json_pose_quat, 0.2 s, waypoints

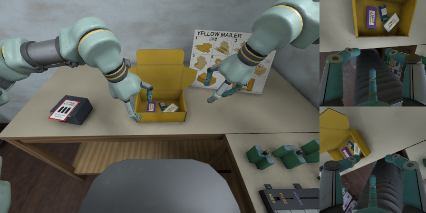R 455 -194 200, 19 22 -96, -85 -45 -28, 67, tips 0 -42 146, 36 21 147, -36 21 146. L 416 73 170, 14 -24 -96, 50 -82 28, 68, tips 0 42 147, 36 -21 147, -37 -21 147. Base. Head 0 48. Camera 104 -1 516, 67 0 -75, 0 -100 0
{"right": {"position": [0.455, -0.194, 0.200], "rotation": [0.147, -0.851, 0.503, -0.026], "gripper": 0.067, "thumb": [0.000, -0.042, 0.146], "index": [0.036, 0.021, 0.147], "middle": [-0.036, 0.021, 0.146]}, "left": {"position": [0.416, 0.073, 0.170], "rotation": [0.136, 0.953, 0.269, 0.034], "gripper": 0.068, "thumb": [0.000, 0.042, 0.147], "index": [0.036, -0.021, 0.147], "middle": [-0.037, -0.021, 0.147]}, "base": [0.000, 0.000, 0.000], "head": [0.001, 0.839]}

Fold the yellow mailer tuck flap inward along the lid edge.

{"right": {"position": [0.472, -0.149, 0.247], "rotation": [0.191, -0.872, 0.450, -0.018], "gripper": 0.047, "thumb": [0.000, -0.034, 0.147], "index": [0.030, 0.017, 0.147], "middle": [-0.030, 0.017, 0.146]}, "left": {"position": [0.445, 0.055, 0.136], "rotation": [0.135, 0.954, 0.267, 0.034], "gripper": 0.047, "thumb": [0.000, 0.032, 0.147], "index": [0.029, -0.017, 0.147], "middle": [-0.029, -0.017, 0.147]}, "head": [-0.001, 0.838]}
